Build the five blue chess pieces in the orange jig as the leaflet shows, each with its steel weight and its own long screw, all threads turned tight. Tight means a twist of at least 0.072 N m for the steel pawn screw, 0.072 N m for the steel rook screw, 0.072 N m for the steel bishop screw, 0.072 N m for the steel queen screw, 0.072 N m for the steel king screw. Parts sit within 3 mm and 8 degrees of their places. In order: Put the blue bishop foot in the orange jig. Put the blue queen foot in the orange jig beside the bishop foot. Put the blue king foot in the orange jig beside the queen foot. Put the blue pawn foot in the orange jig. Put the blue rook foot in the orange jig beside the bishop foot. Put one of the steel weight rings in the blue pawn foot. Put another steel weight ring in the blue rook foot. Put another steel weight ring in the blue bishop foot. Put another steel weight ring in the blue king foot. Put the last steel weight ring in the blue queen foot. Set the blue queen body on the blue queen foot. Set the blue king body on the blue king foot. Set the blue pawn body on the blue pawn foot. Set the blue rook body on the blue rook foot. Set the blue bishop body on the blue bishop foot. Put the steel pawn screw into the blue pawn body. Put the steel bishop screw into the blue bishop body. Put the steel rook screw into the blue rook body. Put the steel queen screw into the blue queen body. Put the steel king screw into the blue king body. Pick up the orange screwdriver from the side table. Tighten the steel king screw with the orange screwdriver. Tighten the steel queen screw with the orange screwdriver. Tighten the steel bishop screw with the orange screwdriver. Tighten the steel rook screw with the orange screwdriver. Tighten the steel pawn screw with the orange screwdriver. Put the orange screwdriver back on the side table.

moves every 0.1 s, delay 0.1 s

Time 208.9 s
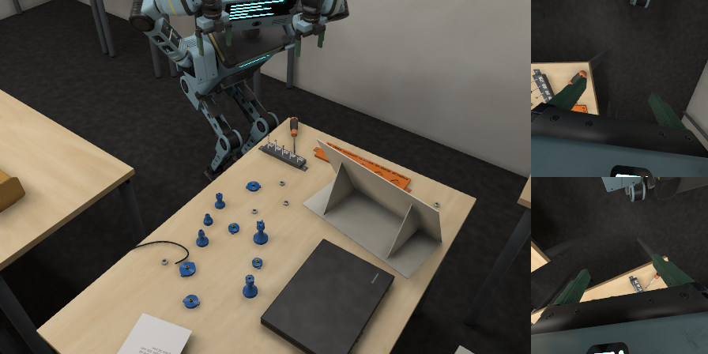C543 R453707645500600499577500563110e386684667 L544724675500600500577500564110e574706736

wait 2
R497501499500501500500
R492501496500503499500
R487502494501505498500
R483504493501506497500
R480507491501507496500e480512501
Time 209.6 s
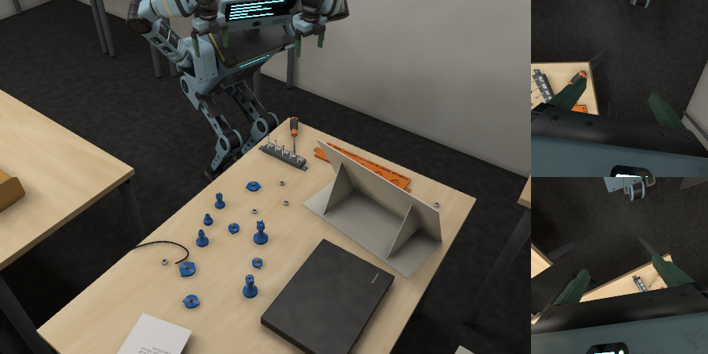C543 R449708643502600500581498559110e383686666 L544724675500600500577500564110e574706736

R476509489502509496500e477515502
R473511488502510496500e475520499
R472515488503510495500e473525497
R472519488504510494500e472529496
R473524489505510494500e473532494
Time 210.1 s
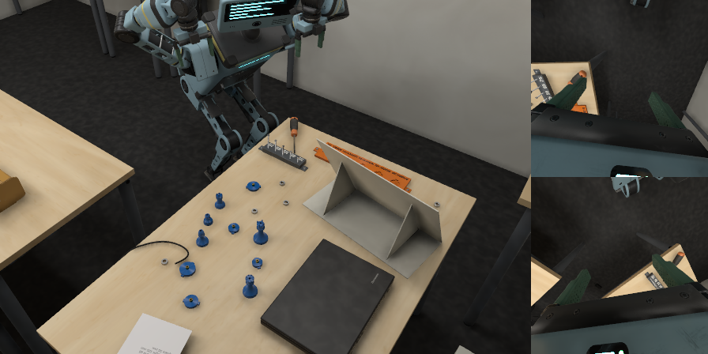C543 R435714637512599503589488543110e370696666 L544724675500600500577500564110e574706736

R476528489506510495500
R481531490507509495500
R486535491508507495500
R493537493508505496500
R500538495508503497500
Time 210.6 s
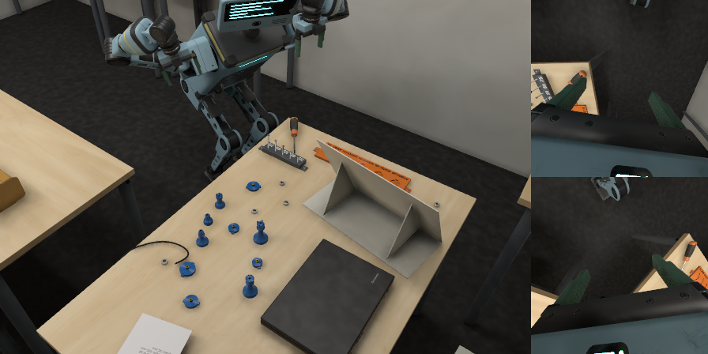C543 R424731631525596514593473526110e357718659 L544724675500600500577500564110e574706736

R508538498507501497500e498543479
R515537500506499498500e505543474
R522534503505496499500e512540471
R527530506504495500500e518535468
R531527509503494501500e524531468
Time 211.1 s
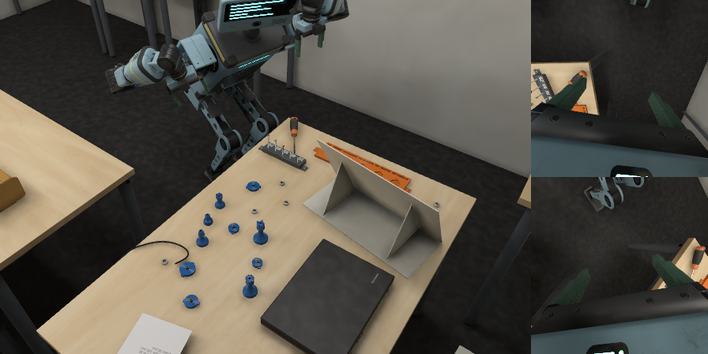C543 R431752631528592526591466523110e357741646 L544724675500600500577500564110e574706736

R534523512501492502500e529525468 Le500499501
R534520514499491503500e534519469
R534515516496491503500e537513471
R533512518495491503500e538506474
R530510518494491504500e538500477
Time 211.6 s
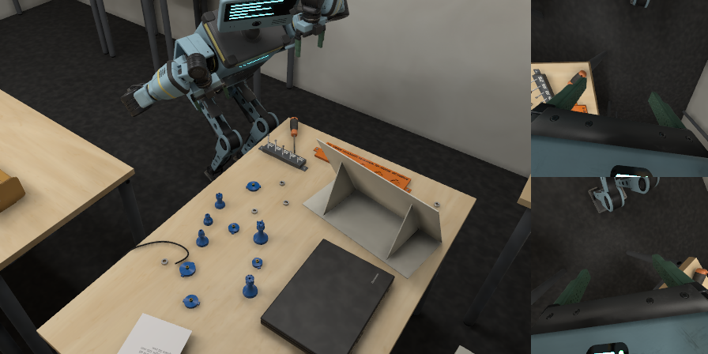C543 R450763638519594528588471538110e375754629 L544724675500600500577500564110e574705736

R527508518493491504500e538496480
R524507518492491504500e534490484
R520506517491492504500e532487487
R517504516491493503500e530489489
R514503513492494503500e529488492
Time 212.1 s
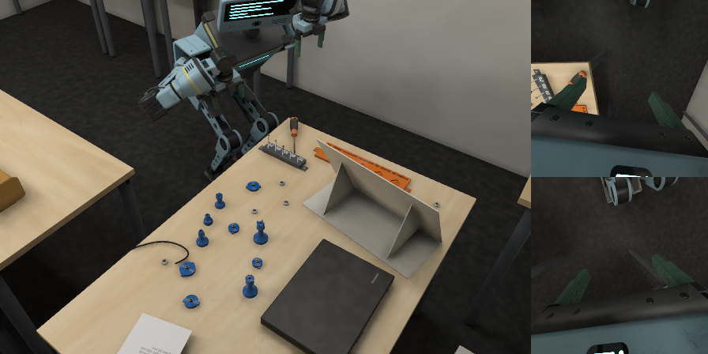C543 R463767648506599515582486555110e395751619 L544724675500600500577500564110e574705736

R511503511493495503500e524489494
R509503510493496502500e520489496
R507503508494496502500e517488498
R505501505495497501500
R503501503497498501500
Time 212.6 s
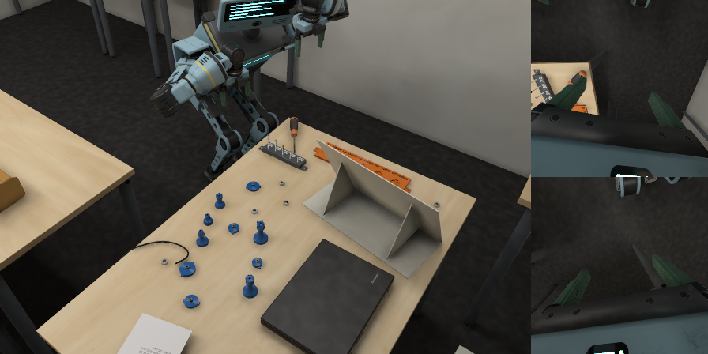C543 R469769653500600502578498563110e408745616 L544724675500600500577500564110e574706736

R501501502
R500500501499500500500
hold
hold
L501501501
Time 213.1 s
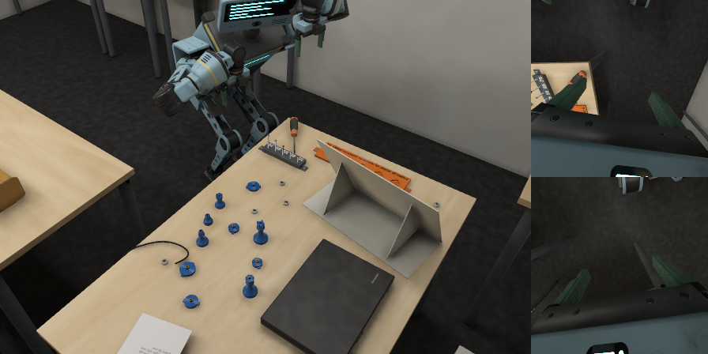C543 R469769654500600499577500564110e411744615 L544724675500600500577500564110e574706736

L503504505500499500500
L506509511500497500500
L511517520500494500500
L516523528500491500500
L519527532500490500500
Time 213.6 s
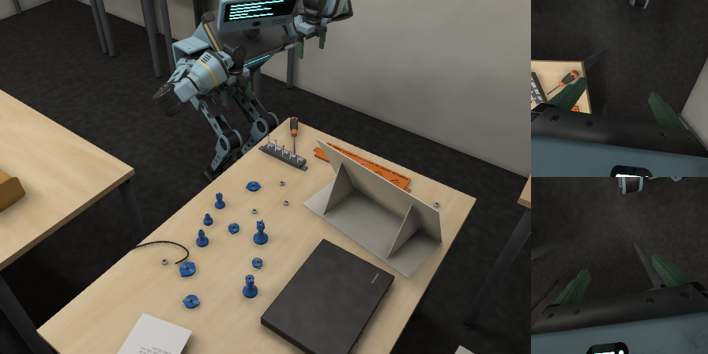C543 R469769654500600500577500564110e410744615 L547730682500600500572500569110e579708741

L520528534500490501500
L520528534501490501500e524517538
L520528534501490500500e520516539
L520529535500490500500e518519540
L520528534500490500500e515520539
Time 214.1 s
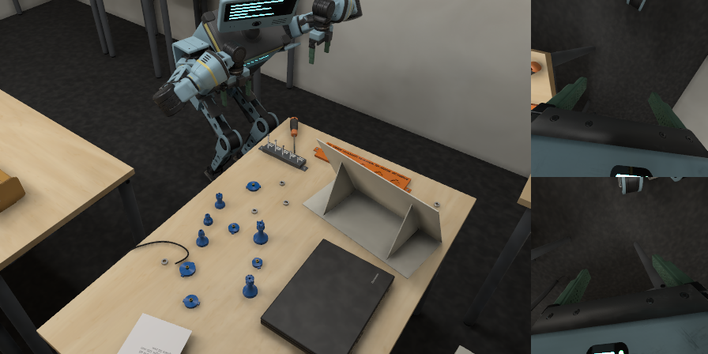C543 R469769654500600500577500564110e410744615 L558746701500600499557500582110e593717761

L517524530501492500500e511517535
L514520524501493500500
L509515514500495500500
L504511507
L501506502
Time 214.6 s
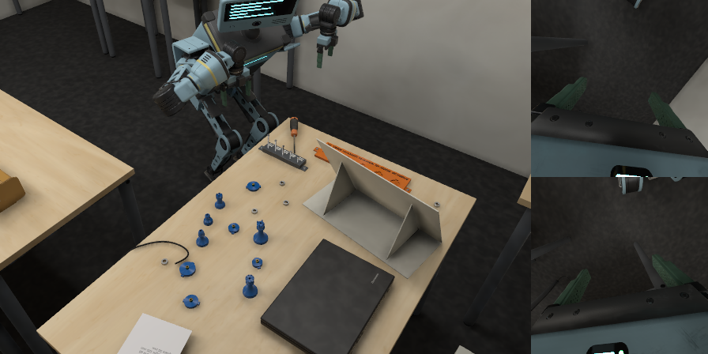C543 R469769654500600500577500564110e410744615 L565757714500600499546501589110e599727778

hold
hold
hold
R500498500 L500498501
R500493501e506504499 L500492501e502505494
R500486501e510505500 L499485501e503506490
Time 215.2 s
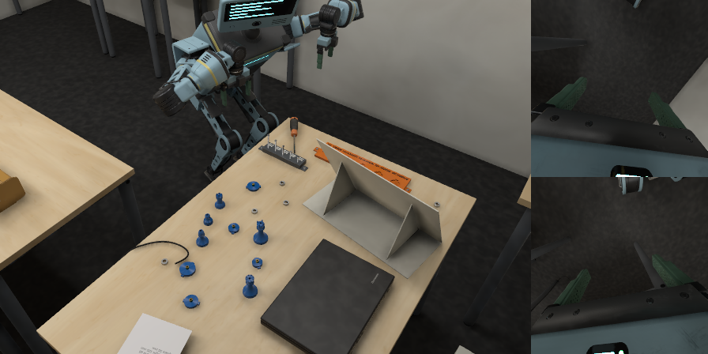C543 R469768654500600500577500564110e410743615 L565758714500600499546500589110e599728779

R500480500500500499500e507497502 L499480500e502499490
R500476500e503487503 L499476500e499496490
R500478500e501483503 L500478500e499495491
R500484500e499484504 L500484500e498493496
R500485501e498484504 L500484500499500500500e498488499
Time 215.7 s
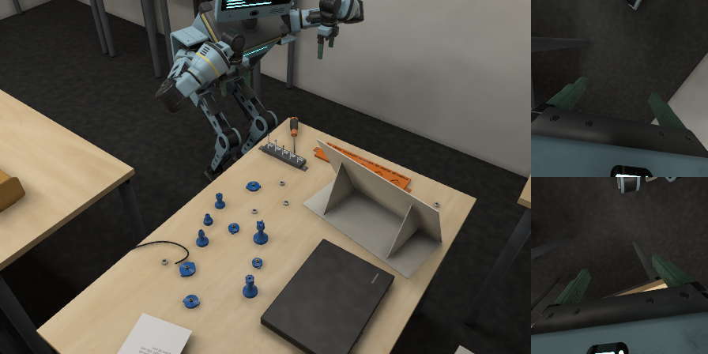C543 R469757654501600499577500564110e414740616 L565746714500600499546501589110e599727774

R500482501e498481504 L500482500e497484501
R500482500e498482504 L500482500e497483501
R500482499e497482504 L500482500e497481501
R500481499e497480504 L500482499e497480501
R500481500e499480504 L500482499e497480500
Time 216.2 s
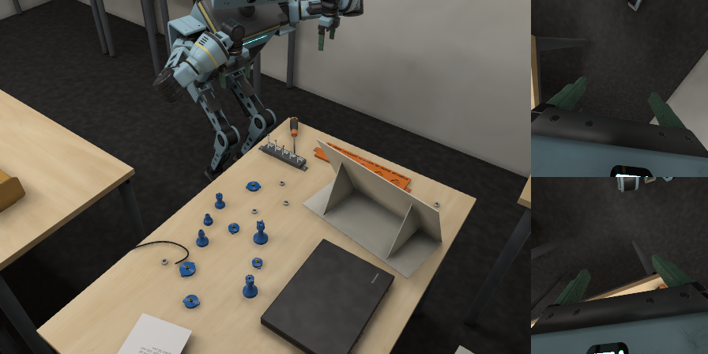C543 R469747654501600499577500564110e412730618 L565736714500600499546501589110e598719774

R500483500e499481504 L500483500e498481500
R501483500e498482503 L501483500e497482501
R501482500e498482503 L501483500e497481501
R500483500e498481503 L500483500501500500500e498480501
R500486500e497484503 L500486499e498483501
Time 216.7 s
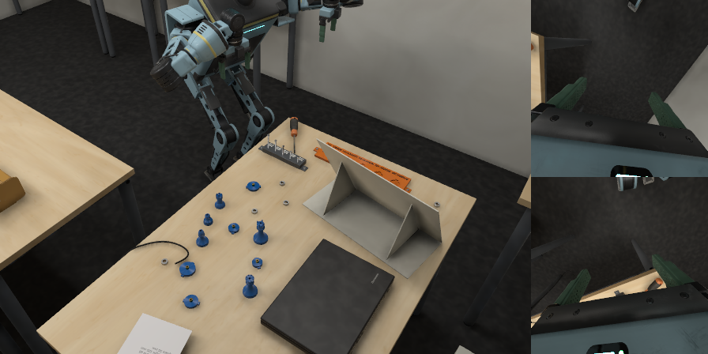C543 R469737654501600499577500564110e411719620 L565726714500600499546501589110e596708775

R500491499501500501500e498488502 L501491499e499488502
hold
L500500500
R500500500
hold
